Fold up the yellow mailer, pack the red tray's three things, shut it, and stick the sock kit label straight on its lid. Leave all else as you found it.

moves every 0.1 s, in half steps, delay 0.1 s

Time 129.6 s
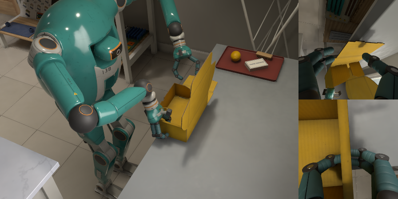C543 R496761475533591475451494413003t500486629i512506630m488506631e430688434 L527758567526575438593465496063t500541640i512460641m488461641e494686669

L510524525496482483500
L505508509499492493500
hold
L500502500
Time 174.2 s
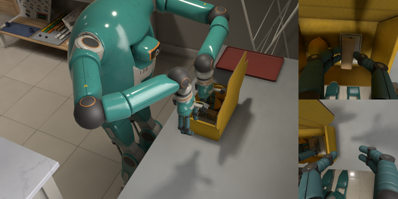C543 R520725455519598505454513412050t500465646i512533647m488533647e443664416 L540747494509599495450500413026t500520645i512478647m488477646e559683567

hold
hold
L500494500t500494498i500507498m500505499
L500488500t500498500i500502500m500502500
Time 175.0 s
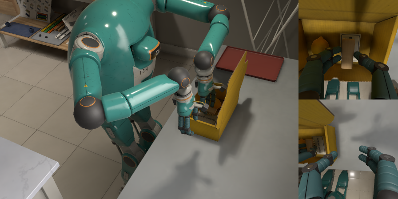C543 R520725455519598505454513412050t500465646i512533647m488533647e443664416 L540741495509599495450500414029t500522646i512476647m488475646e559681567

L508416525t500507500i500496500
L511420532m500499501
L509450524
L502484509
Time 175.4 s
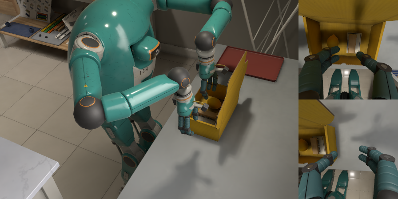C543 R520725455519598505454514412050t500465646i512533647m488533647e443664416 L542724500510599494450500413040t500529646i512472647m488471647e562671572

hold
hold
B499500500
B490500500
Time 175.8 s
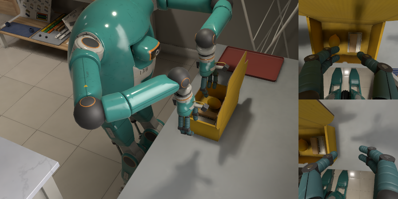C543 R520725455519598505454514412050t500465646i512533647m488533647e443664416 L542723500509599495450500413041t500529646i512472647m488472647e563670573

L500500500 B475500501
B461500502
B454500503
B456500502
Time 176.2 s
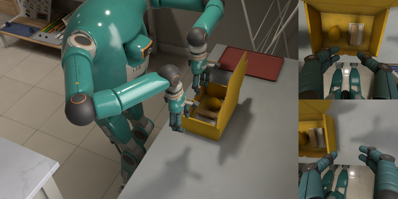C543 R510725461519598505454513412050t500465646i512533647m488533647e435664420 L531723507509599495451500413041t500529646i512472647m488472647e554670578

B466500501
L506504498501500502500 B483500501
hold
hold
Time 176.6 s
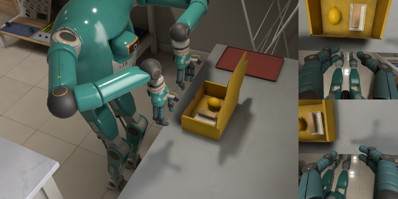C543 R499725468519598505455513412050t500465646i512533647m488533647e423664427 L519723514509599495451500413041t500529646i512472647m488472647e541670585

hold
hold
hold
hold
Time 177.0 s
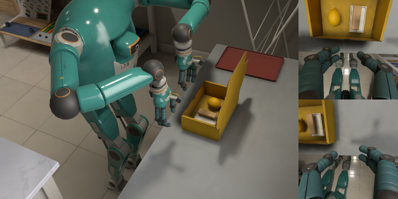C543 R500725467519598505454513412050t500465646i512533647m488533647e424664427 L521723513509599495451500413041t500529646i512472647m488472647e542670585

L502502499
hold
hold
R533472493500486487500 L541488531494506499500t500501500i500499500m500499500
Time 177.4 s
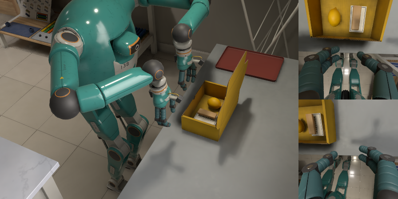C543 R500725467519598505454513412050t500465646i512533647m488533647e423664427 L521723513509599495451500413041t500529646i512472647m488472647e541670585

R569444487501472476500 L584476561492510499500t500505500i500495500m500495500
R582432487500468472500 L601470572489512499500
R584434485499468470500 L601468569486516499500
R584438483499468470500 L601460559481520495500t500501500
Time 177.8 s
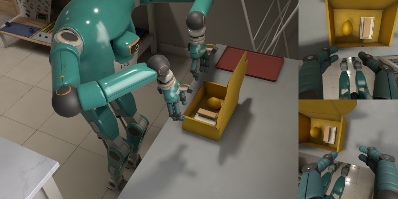C543 R515714465534594511475520405050t500465646i512533647m488533647e425663428 L538718525509599487444494417048t500533646i512468647m488468647e545668602

R583444481497468471500 L599452548475526492500
R583458481496468473500 L599442529470534489500
R583472481492468475500 L601438510466538484500
R582492477491470479500 L598448487465542482500
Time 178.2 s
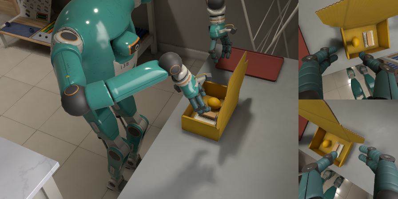C543 R533702461549585519503520402050t500465646i512533647m488533647e432664429 L560707533510593466427484434050t500534646i512467647m488467647e545666624

R576506476489472483500 L593462468468544480500
R547508485492482491500 L584486451477542478500
R516502494 L571504444485536479500
L538508464493520488500
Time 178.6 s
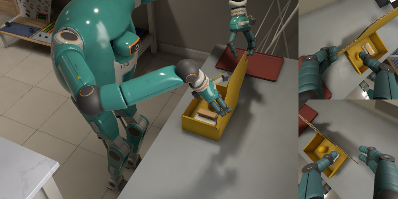C543 R546703458553582523521514403050t500465646i512533647m488533647e442668433 L578700526508583445410483461050t500534646i512467647m488467647e545670625

L511504488498506494500
hold
hold
hold
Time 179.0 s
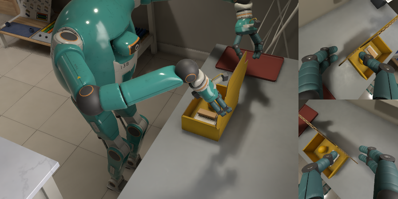C543 R546703458554581523521513403050t500465646i512533647m488533647e442668433 L583701522508581442406487470050t500534646i512467647m488467647e545671620

L499500498
hold
L499498498
hold
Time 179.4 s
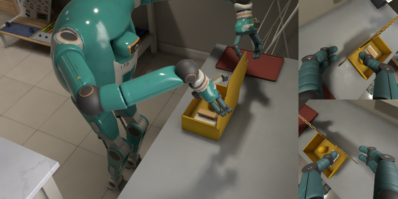C543 R546703457554581523521513403050t500465646i512533647m488533647e442668433 L583701522508581442406487469050t500534646i512467647m488467647e545671620

hold
hold
R502512506504502502500 L498514494499498506500
R506524513507506502500 L493530488500494510500
R510530515508506504500 L490536488502492512500
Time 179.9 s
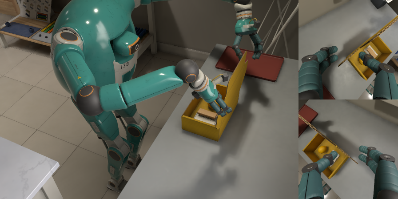C543 R546704458553581523521514403050t500465646i512533647m488533647e442669433 L582702521507581442406486469050t500534646i512467647m488467647e545672619

R508528516508506506500 L490532488500490513500
R506528516509508505500 L490530490498482517500
R504528515512512505500 L486528493499472524500
R501524514519524510500 L483518498498460533500
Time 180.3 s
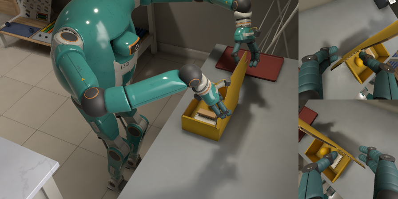C543 R548710461552582526515521403050t500465646i512533647m488533647e444672434 L580709518504582442411476460050t500534646i512467647m488467647e545675617

R496520517527538514500e499500498 L480510504496450539500
R489512515531546516500e491498495 L478504508497446544500
R483502514534548516500 L474500506497448544500
R481498515535548518500 L470498499496452542500m500501499
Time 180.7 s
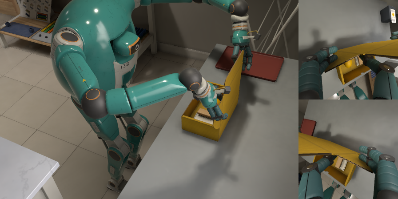C543 R547714465551582528487539409051t500465646i512533647m488533647e444673434 L576712519501581442440454435050t500534646i512467647m488466647e545677619

R485500520535546518500 L467498491495458541500
R489500527536540515500t500500499 L466500484492466538500m500502499
R493500532534536513500m500497499 L472500482490474529500t500502500
R498502535532528510500 L492494491493490514500m500504500
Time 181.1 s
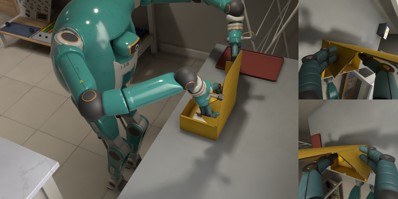C543 R544714468550581531457554428050t500467646i512533647m488535647e441673433 L570712518497579439475440424050t500533645i512467647m488465647e544678622

R503500532525520505500 L517484504494502499500t500503500
R505492509513510500500m500496500 L529480513495506494500m500505500
R504484483502498493500 L530480514495504494500m500506500
R504480471498494491500m500495500 L528480516495504494500m500506499
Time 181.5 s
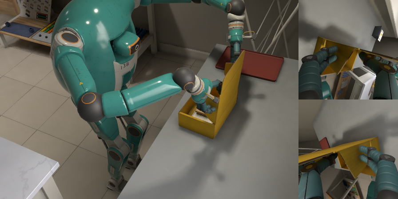C543 R544713474552577537442564450051t500466645i512533647m488535646e441675433 L571709518495576435483435426052t500535645i512467647m488465647e544679623

R502482467496494493500 L527482514t500499500
R502480467498496494500t500500501 L518490509499500498500
R501482470499498496500m500497500
R502490480 Lm500501500
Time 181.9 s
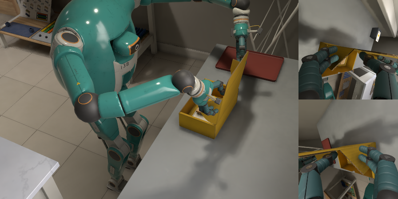C543 R544709467555574538448566446050t500466645i512533647m488532647e439674432 L576705521496574433480434428050t500535645i512467647m488469646e544678624

Rm500501500
Rm500502500 Lm500500501
R500500500 Lm500499501
hold
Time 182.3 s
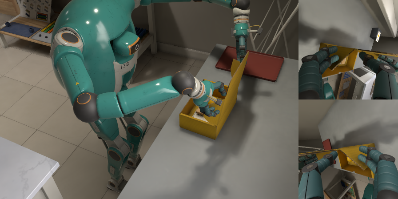C543 R544708464555574538449566446049t500466646i512533647m488531647e438674431 L576706521496574433480434428049t500534645i512467647m488469646e544678624

Rm500501500 Lm500499500
Lm500499500
L501502502
Rt500500499 Lm500499500
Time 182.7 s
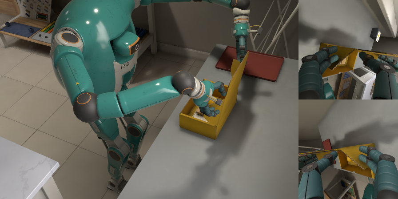C543 R544708464555574538449566446050t500466646i512533647m488533647e438674431 L576706521496574433480434428050t500534645i512467647m488468647e544678624

Lm500498500
hold
hold
hold
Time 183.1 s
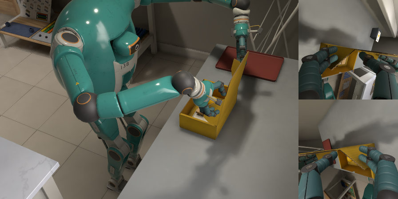C543 R544708464555574538449566446050t500466645i512533647m488533647e438674431 L576706521496574433480434428050t500534645i512467647m488467647e544678624

R495486481513518513500t500504500i500495500m500495500 L517486517504490515500t500495500i500505500m500505500
R494470464526534525500 L535474530508480532500
R509464470533540530500t500504501i500495500m500495500 L539468512509470539500t500495500i500505500m500505500
R528472487534540529500t500505499i500496499m500496499 L530472486510462544500t500496499i500503499m500503499
